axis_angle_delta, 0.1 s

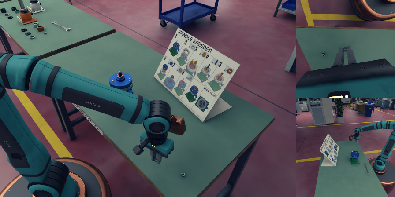R 424 -292 54, 0 0 -100, -35 94 0, 12. Camera 118 -678 789, 43 61 -66, 82 -58 -1

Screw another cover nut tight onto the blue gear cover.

position: 2.2 6.9 3.3; rotation: 0.01 0.00 1.00 23.7; gripper: 0.8
